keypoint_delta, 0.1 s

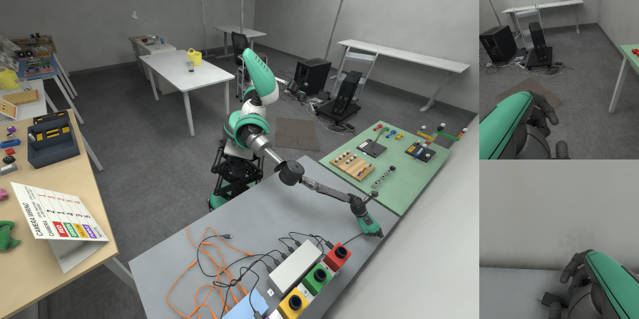R 704 941 515, 47 87 16, 33 0 -94, 17, tips 17 25 107, 17 70 108, 6 44 74, -10 40 66, -21 39 60. L 551 758 1507, 41 88 -26, -54 0 -84, 14, tips 17 -27 107, 17 -68 108, 6 -43 74, -10 -40 66, -21 -39 59. Base. Camera 1748, 2 68 74, 100 -2 0

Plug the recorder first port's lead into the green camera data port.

R501504500498500505501500497t500500500i500500500m500500500r500500500l500500499 L500500500502500504498500496t500500500i500500500m500500500r500500500l500500500 B500500500
